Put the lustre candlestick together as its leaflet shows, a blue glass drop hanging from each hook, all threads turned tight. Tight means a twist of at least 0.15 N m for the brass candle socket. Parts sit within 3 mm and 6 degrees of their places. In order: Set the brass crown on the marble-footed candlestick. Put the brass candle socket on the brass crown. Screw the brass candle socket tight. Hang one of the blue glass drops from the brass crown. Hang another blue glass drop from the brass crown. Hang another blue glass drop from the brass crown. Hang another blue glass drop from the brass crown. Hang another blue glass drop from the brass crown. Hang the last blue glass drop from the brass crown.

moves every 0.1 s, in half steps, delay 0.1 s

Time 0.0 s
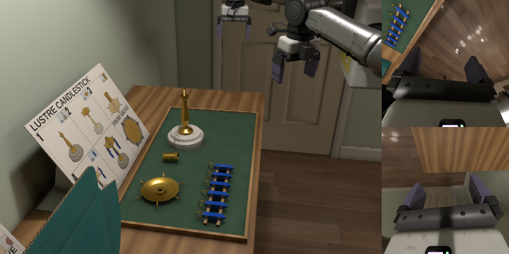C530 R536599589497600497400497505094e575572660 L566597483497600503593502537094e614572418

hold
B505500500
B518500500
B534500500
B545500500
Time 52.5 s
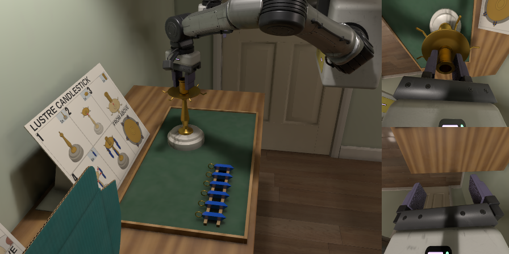C530 R515599593497600497400497505094e554572664 L490614513500600500417500556033e549547460

L497500501500610500500e494524489
L497500501500610500500
L497500501500608500500
L499500502500608500500e495520491
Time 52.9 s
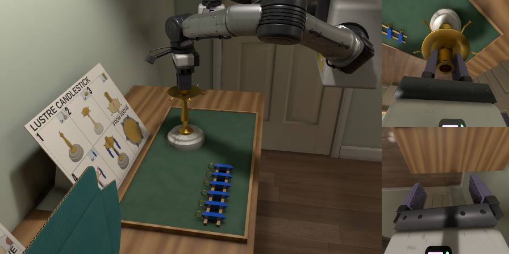C530 R515599593497600497400497505094e554572664 L490614513500600500493500600033e548551458

L499500502500610500500
L499500502500610500500
L499500502501610498500e501496503
L499500502501610498500
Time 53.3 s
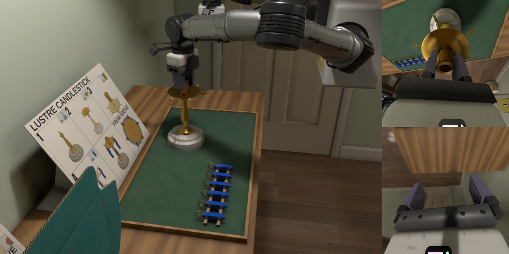C530 R515599593497600497400497505094e554572665 L490615513500600500566500575033e547555456

L499500502500610500500
L499500502500610500500e499498502
L499500502500610500500
L499500502500610500500
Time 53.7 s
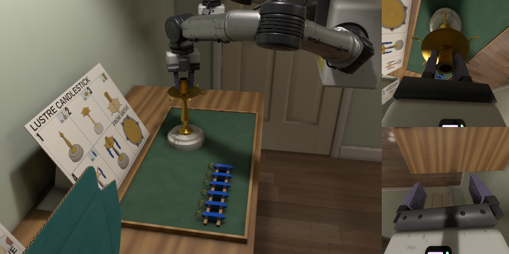C530 R515599593497600497400497505094e554572664 L490615513500600500600500504033e547554456

L499500502500610500500e501496503
L499500502501608498500
L501500503501610498500
L499500502500610500500e499496502
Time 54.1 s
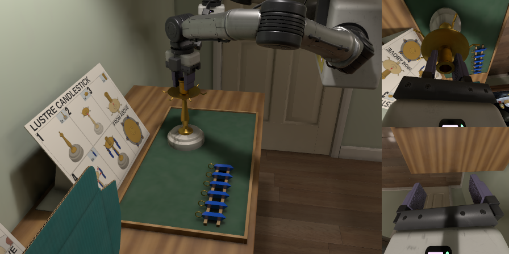C530 R515599593497600497400497505094e554572664 L490615513500600500572500431033e548554457

L499500502500610500500
L499500502500610500500
L500500500500610500500
L500500500500602500511
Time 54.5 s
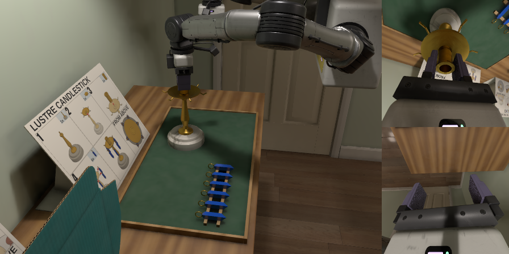C530 R515599593497600497400497505094e554572664 L490615513500600500500500400033e547554456

L500500500500564500500e497512497
L500500500500526500500
hold
hold
